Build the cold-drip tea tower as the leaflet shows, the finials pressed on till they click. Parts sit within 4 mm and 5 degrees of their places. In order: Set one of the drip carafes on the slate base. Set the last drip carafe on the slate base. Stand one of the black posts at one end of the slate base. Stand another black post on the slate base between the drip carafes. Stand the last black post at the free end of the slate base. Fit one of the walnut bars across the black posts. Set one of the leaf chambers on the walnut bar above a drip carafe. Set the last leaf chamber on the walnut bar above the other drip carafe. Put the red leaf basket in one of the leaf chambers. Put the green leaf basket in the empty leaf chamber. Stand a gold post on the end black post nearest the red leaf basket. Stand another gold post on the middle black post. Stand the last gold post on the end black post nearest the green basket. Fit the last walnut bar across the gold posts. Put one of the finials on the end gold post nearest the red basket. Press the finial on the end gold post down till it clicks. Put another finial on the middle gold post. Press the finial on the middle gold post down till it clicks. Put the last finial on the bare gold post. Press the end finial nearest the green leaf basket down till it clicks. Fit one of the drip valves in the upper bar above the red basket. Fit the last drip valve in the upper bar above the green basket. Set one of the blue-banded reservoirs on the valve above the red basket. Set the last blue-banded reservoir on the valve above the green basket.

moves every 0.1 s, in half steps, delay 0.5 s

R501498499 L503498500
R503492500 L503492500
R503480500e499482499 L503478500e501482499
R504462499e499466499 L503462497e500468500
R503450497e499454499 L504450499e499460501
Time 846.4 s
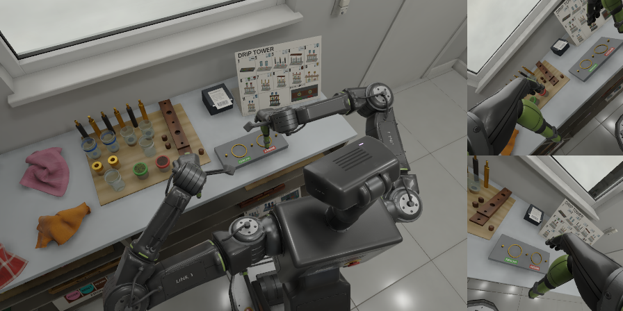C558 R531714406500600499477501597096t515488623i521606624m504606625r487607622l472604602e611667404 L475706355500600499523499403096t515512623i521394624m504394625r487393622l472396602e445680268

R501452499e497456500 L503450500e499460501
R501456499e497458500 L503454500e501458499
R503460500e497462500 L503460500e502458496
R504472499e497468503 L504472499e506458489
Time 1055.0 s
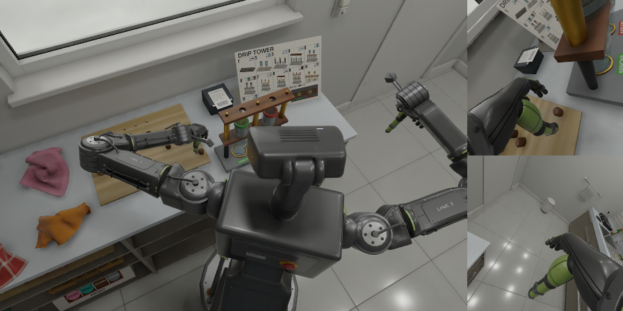C558 R649699405499600499593501537096t515488623i521606624m504606625r487607622l472604602e661663328 L472765424500600500467500406066t515494624i524413625m507413625r490460566l479461559e407681362

Lt500496500i500505500m500505500
Lt500496500i500505500m500505500
Lt500496500i500505500m500505500
Lt500496500i500505500m500505500
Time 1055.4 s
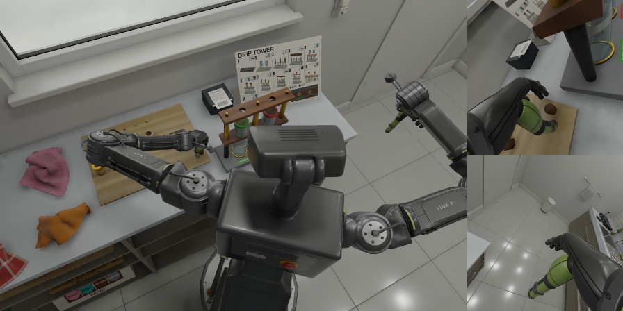C558 R650699405499600499593502537096t515488623i521606624m504606625r487607622l472604602e661663328 L471775424499600500467500406056t515489624i523419625m507419625r490460566l479461559e410684367

Lt500496500i500505500m500504500
Lt500496500i500505500m500504500
Lt500496500i500505500m500504500
Lt499495500i500505500m500504500
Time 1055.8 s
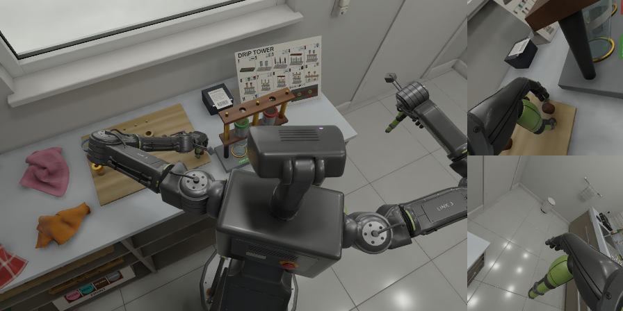C558 R650699405499600499593502537096t515488623i521606624m504606625r487607622l472604602e661663328 L472776424499600500467500406044t515484624i523426625m507425625r490460566l479461559e410684367

Lt499495500i500505500m500504500
Lt500495500i500505500m500504500
Lt500495500i500505500m500504500
Lt500495500i500505500m500505500
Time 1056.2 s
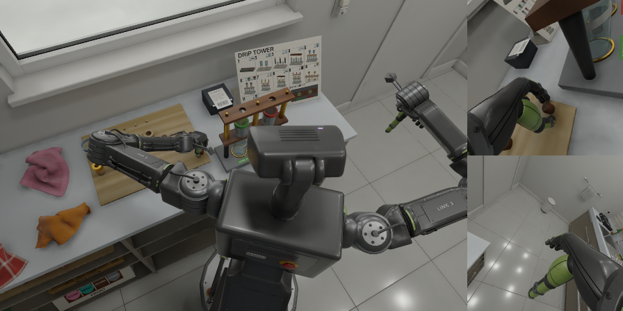C558 R650699405499600499593502537096t515488623i521606624m504606625r487607622l472604602e661663328 L472776424499600500467500406033t516479624i523432625m507431625r490460566l479461559e410684367

Lt500495500i500505500m500505500
Lt500500499i500500499m500505501
Lt500496499i500503499m500501500
Lt501490497i499505498m500502498r500500498l500500499
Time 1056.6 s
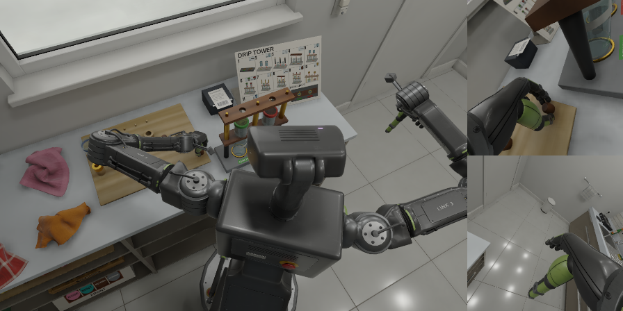C558 R650699405499600499593502537096t515488623i521606624m504606625r487607622l472604602e661663328 L472776424499600500467500406024t515474624i523437625m507435625r490460566l479461559e410684367

Lt501488498r500500497l500500497
Lm499503498l501500497
Li499505499m499504499r500500497
Li499506498m499505498r500500497l501499498
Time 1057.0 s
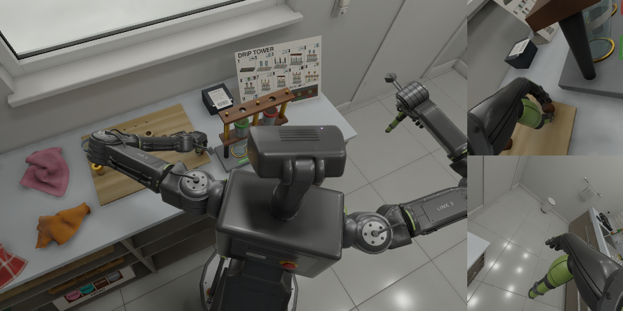C558 R650699405499600499593502537096t515488623i521606624m504606625r487607622l472604602e661663328 L472776424499600500467500406018t515473625i524440626m507439626r490460566l479461559e410684367

Lt502490497m500505498l500500498
Lr500500497l500500498
Lr500500497l500500498
hold
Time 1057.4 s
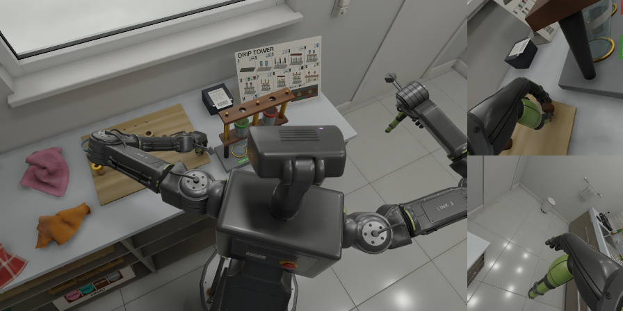C558 R650699405499600499593502537096t515488623i521606624m504606625r487607622l472604602e661663328 L471776424499600500467500406017t514471624i524440625m507439625r490460564l479461557e410684367

L500498497r500499497l500499498
L500500497
hold
L500498497r499499499l500499499
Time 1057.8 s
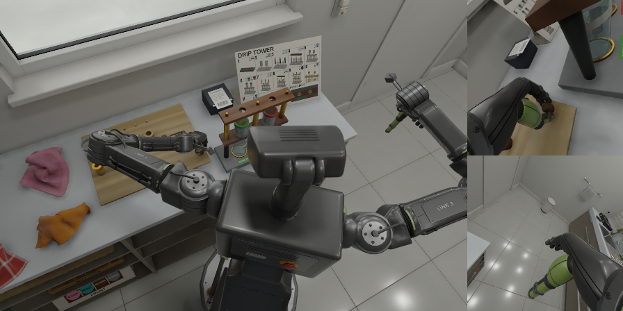C558 R650699405499600499593502537096t515488623i521606624m504606625r487607622l472604602e661663328 L471776424499600500467500406016t514471624i524440625m506440625r490460561l479461555e410684367

hold
hold
L500484497r500498499l500499499
L501466499
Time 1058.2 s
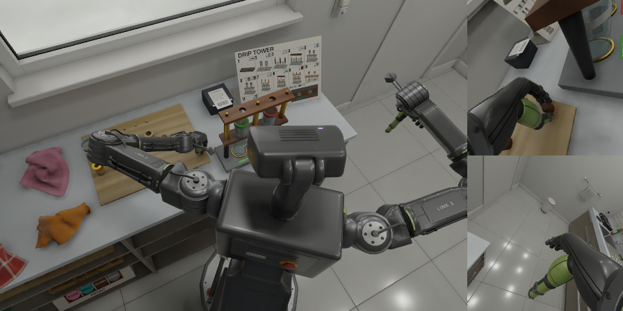C558 R650699405499600499593502537096t515488623i521606624m504606625r487607622l472604602e661663328 L471776424499600500467500406016t515471624i524440625m506440625r490459557l479460552e410684367

L503436500
L506410500500498500500
L511388500
L515374502500498500500t502488497i498507498
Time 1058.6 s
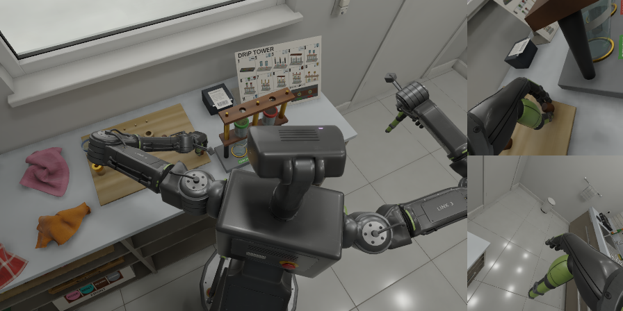C558 R650699405499600499593502537096t515488623i521606624m504606625r487607622l472604602e661663328 L472776424499600500467500406016t515471624i524440625m506440625r490458557l478459551e410684367

L520368504500496500500t502487497i498508498m500505498
L524370505500496500500
L532372506499494501500
L539374507497494500500
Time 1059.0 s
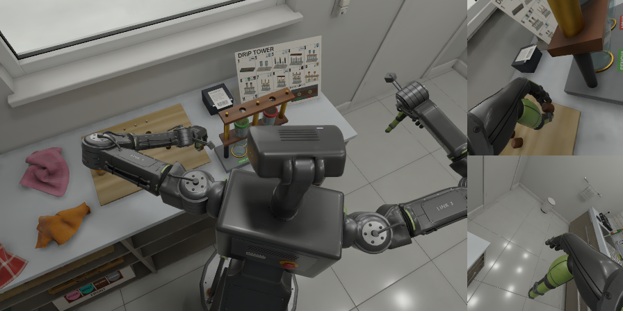C558 R649699405499600499593502537096t515488623i521606624m504606625r487607622l472604602e661663328 L472761424499600500468500405016t515471624i524440625m506440625r490457556l478458551e406681360

L545374510499492499500e525458551
L549376512500490500500e533448559
L558388512500490500500e547438566
L570406517499488501500
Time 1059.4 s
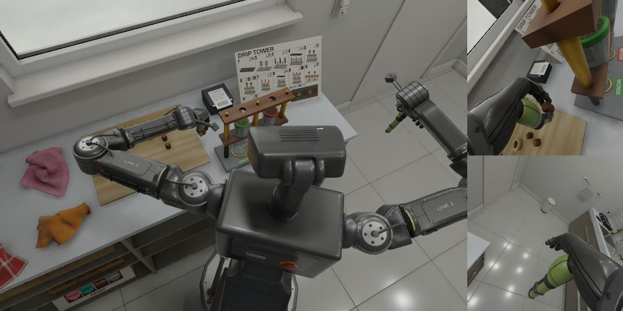C558 R650699405499600499593502537096t515488623i521606624m504606625r487607622l472604602e661663328 L476737426499600501470501405016t515470624i524440626m506440625r490457556l478458551e406678358

L588432522499484501500
L605456526500480500500
L618476527500478500500
L625488529501478499500e627452576
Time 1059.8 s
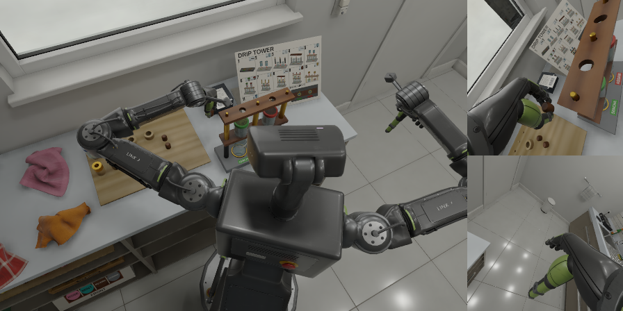C558 R649699405499600499593501537096t515488623i521606624m504606625r487607622l472604602e661663328 L486707429499600500477500403016t515470624i524440626m506440625r490457556l478458551e414667372

L628494529503478500500e635458564
L626496528503478500500e642468551
L623496528500478500500
L616496526501480499500
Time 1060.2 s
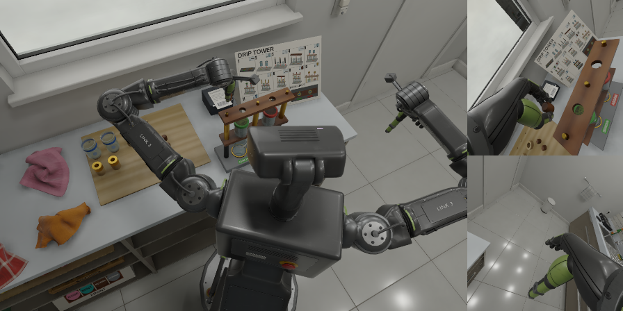C558 R650699405499600499593501537096t515488623i521606624m504606625r487607622l472604602e661663328 L503695433498600500488500401016t515470624i524440626m506440625r490457556l478458551e427657385

L597498522501482499500
L574498519501486499500
L539498510
L510496502501498499500
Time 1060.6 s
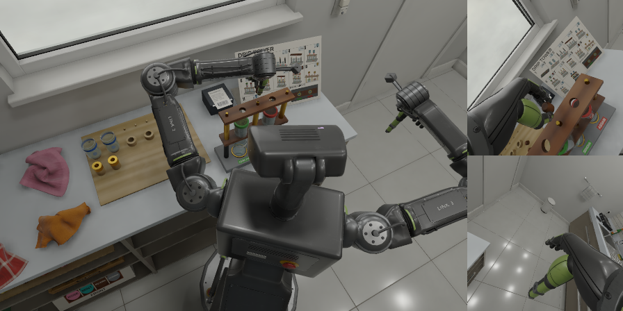C558 R650699405499600499593502537096t515488623i521606624m504606625r487607622l472604602e661663328 L530693440498600501505501400016t515470624i524440626m506440625r490457556l478458551e456647399

hold
hold
L497498497
hold
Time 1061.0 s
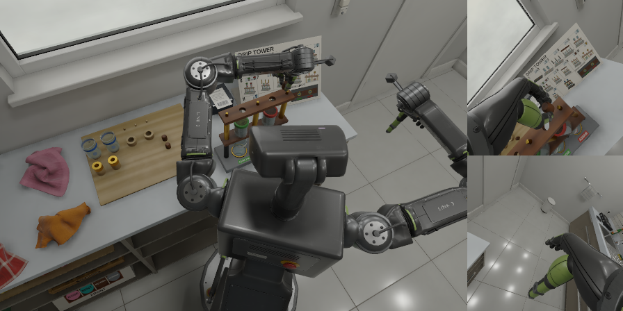C558 R650699405499600499593502537096t515488623i521606624m504606625r487607622l472604602e661663328 L552693445498600501519501402016t515470624i524440626m506440625r490457556l478458551e482647403

L499504499
L497512497
L497518497
L496518498
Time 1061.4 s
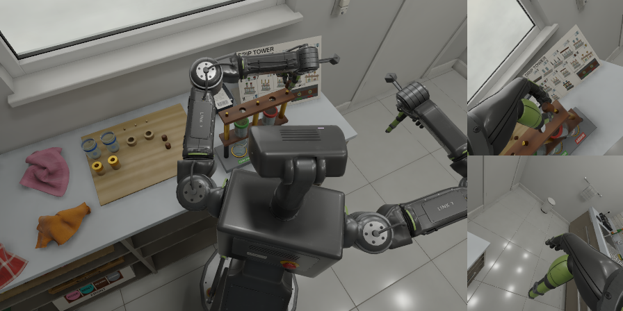C558 R650699405499600499593502537096t515488623i521606624m504606625r487607622l472604602e661663328 L554693446498600501520501402016t515470624i524440626m506440625r490457556l478458551e484647403

L496512498
L497504497
hold
hold
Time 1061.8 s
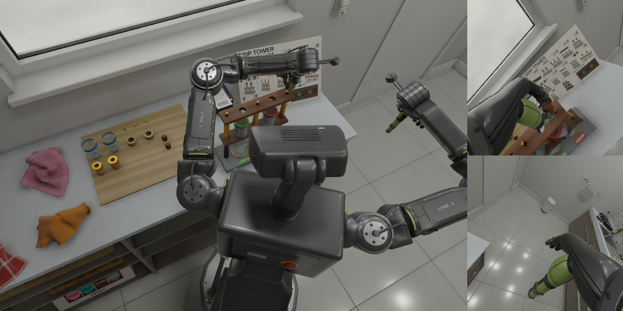C558 R650699405499600499593502537096t515488623i521606624m504606625r487607622l472604602e661663328 L554694446498600501519502402016t515470624i524440626m506440625r490457556l478458551e484648403

hold
Li498509497
hold
L494496500e500494497
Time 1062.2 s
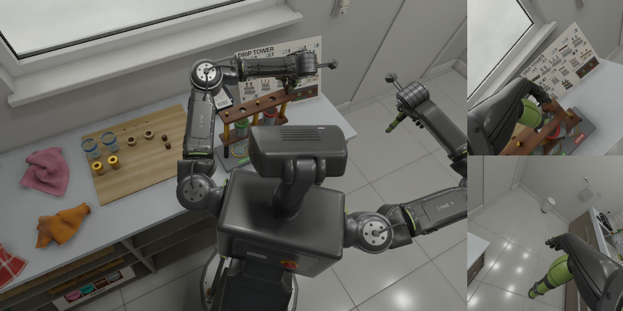C558 R650699405499600499593502537096t515488623i521606624m504606625r487607622l472604602e661663328 L554697446498600501519501402016t515470624i524440626m506440625r490457556l478458551e483649404

hold
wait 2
L496500498
L496502496
L496502496
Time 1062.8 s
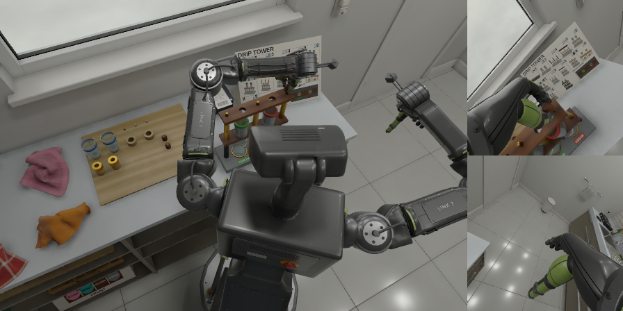C558 R650699405499600499593502537096t515488623i521606624m504606625r487607622l472604602e661663328 L554697446498600501519501402016t515470624i524440626m506440625r490457556l478458551e483649403

L497504497
L497506497
L497508497
L497510497
L497498500
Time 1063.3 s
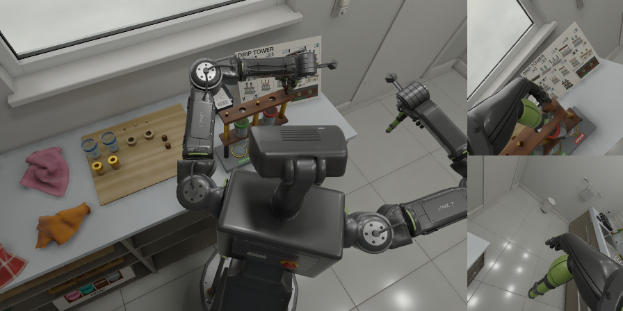C558 R650699405499600499593502537096t515488623i521606624m504606625r487607622l472604602e661663328 L554698445498600501519501402016t515470624i524440626m506440625r490457556l478458551e483648403

L497496500
hold
hold
hold
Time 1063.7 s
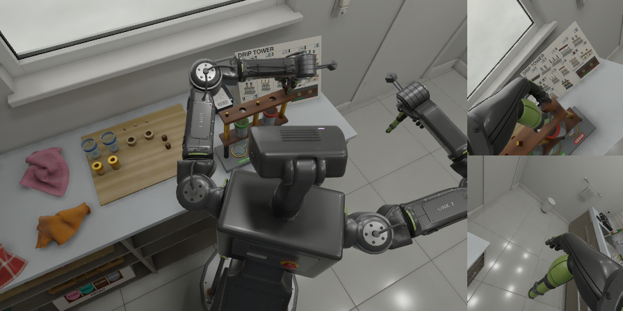C558 R650699405499600499593502537096t515488623i521606624m504606625r487607622l472604602e661663328 L554698445499600502520502402015t514470624i524441626m506440625r490457556l478458551e483649404

hold
L497494497
L497490497
L499492499
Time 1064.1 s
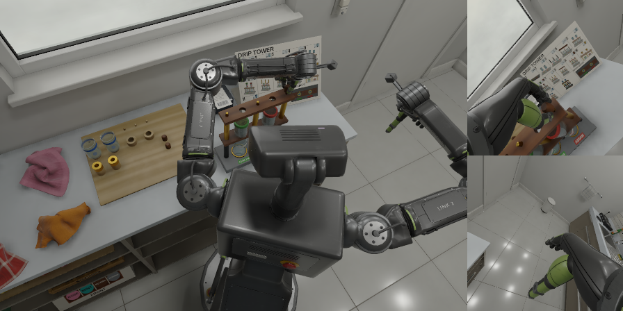C558 R650699405499600499593502537096t515488623i521606624m504606625r487607622l472604602e661663328 L554698446498600501519501402016t514471624i524441626m506440625r490457556l478458551e483649404

L499496499501500501500
L500500497
hold
L499500499501500499500
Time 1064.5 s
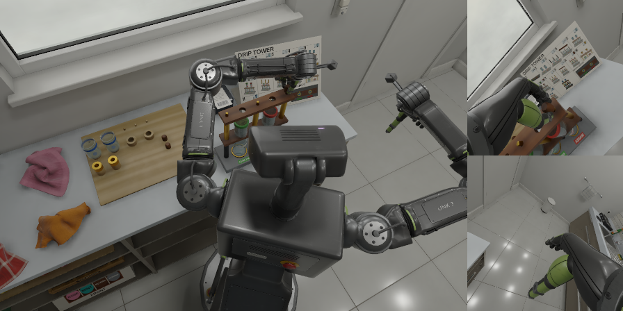C558 R650699405499600499593502537096t515488623i521606624m504606625r487607622l472604602e661663328 L554698445498600501519501402016t514471624i524441626m506440625r490457556l478458551e483649403

hold
hold
hold
L497498500
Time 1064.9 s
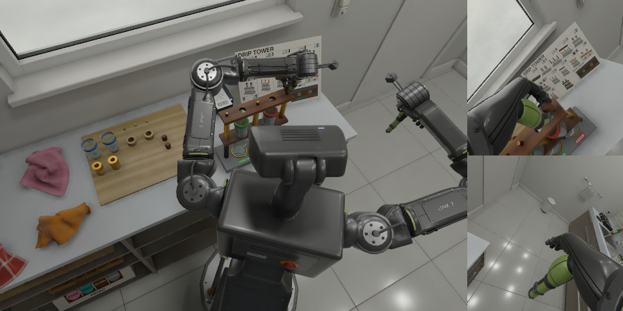C558 R650699405499600499593502537096t515488623i521606624m504606625r487607622l472604602e661663328 L554697445498600502519502402016t514471624i524441626m506440625r490457556l478458551e484648403

hold
L497502500
L496504498
L496506498
L496506498
L496508498
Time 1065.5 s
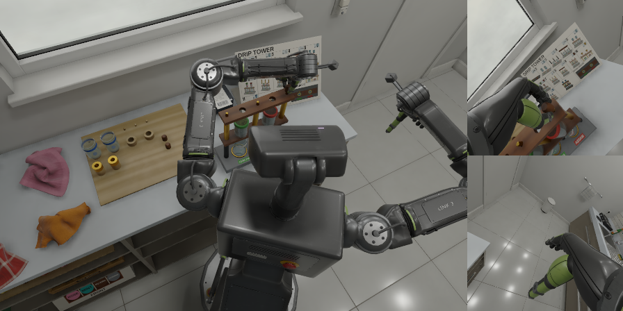C558 R650699405499600499593502537096t515488623i521606624m504606625r487607622l472604602e661663328 L554697446498600502519503402016t514471624i524441626m506440625r490457556l478458551e484649403

L496508498
L497508497
L497508497
L497506497
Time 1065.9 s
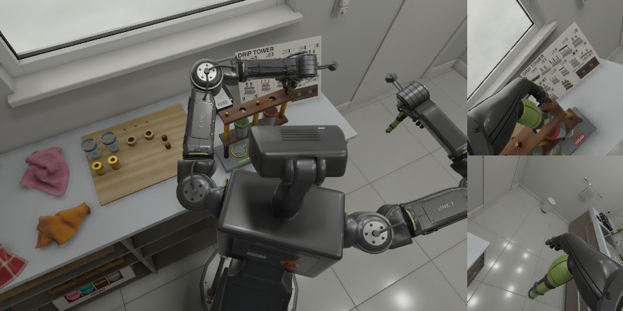C558 R650699405499600499593502537096t515488623i521606624m504606625r487607622l472604602e661663328 L554698446498600502519503402016t514471624i524441626m506440625r490457556l478458551e483649404

L496504498
hold
hold
L497498500
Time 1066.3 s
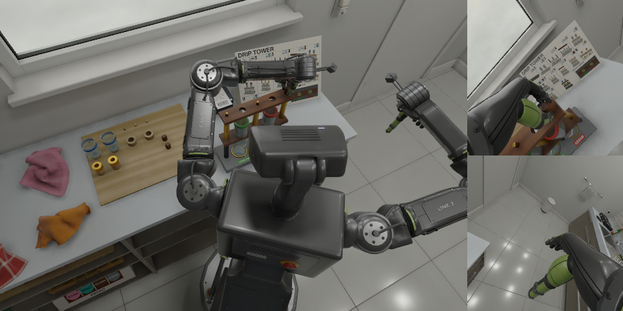C558 R650699405499600499593502537096t515488623i521606624m504606625r487607622l472604602e661663328 L554701446498600502519503402016t515471624i524441626m506440625r490457556l478458551e483650404

hold
hold
hold
hold
hold
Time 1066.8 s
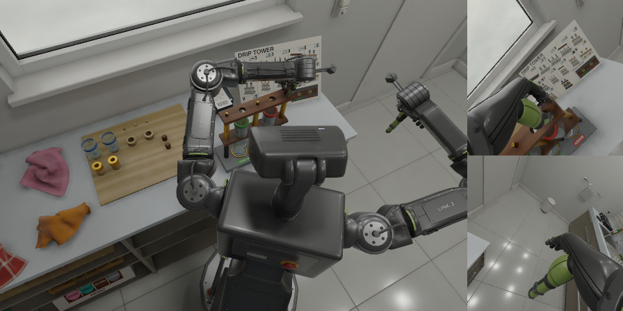C558 R650699405499600499593502537096t515488623i521606624m504606625r487607622l472604602e661663328 L554701446498600502519503402015t515471624i524441626m506440625r490457556l478458551e483650404

L497498497t501492498i499506498m500502499
L497496497t500499500i500501500m500501500
Lt500502500i500498500m500498500
L497492497t500504500i500496500m500496500
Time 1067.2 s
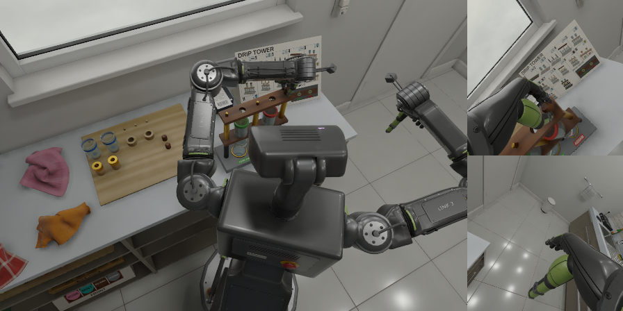C558 R650699405499600499593502537096t515488623i521606624m504606625r487607622l472604602e661663328 L554701446498600502519503402016t515471624i524441626m506440625r490457556l478458551e483650404

L497486497t500507500i500489500m500492500r500501501l500501501
L497478497t501514499i499482499m500485500r500501502
L496474490t501509499i500486499r500502506l501502505
L495474483i500493499m500492500r500501504l501501504
L494482473i500499500r500503504l501501506
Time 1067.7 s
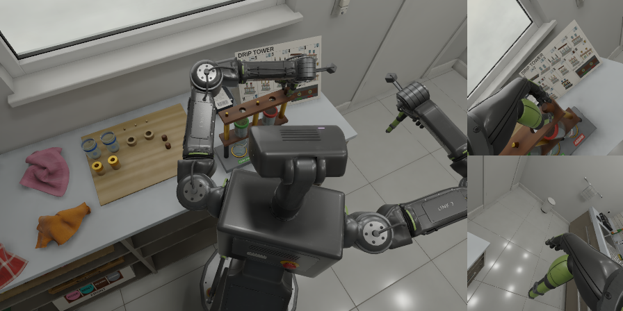C558 R650699405499600499593502537096t515488623i521606624m504606625r487607622l472604602e661663328 L554701446498600502519502402020t514473625i524439626m506438625r490457556l478458551e483650404

L494490464r500501505l500501504
L494498467l500501504
L497504476t500499501l500500502
L496510487
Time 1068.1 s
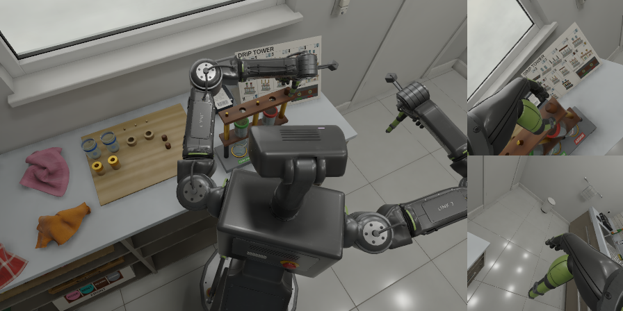C558 R650699405499600499593502537096t515488623i521606624m504606625r487607622l472604602e661663328 L554697444498600502519503402046t515484624i524423625m506424625r490459560l478460554e483649404

L497516494i500501500r500500501
L497522497
L496528498
L496532498i500502501
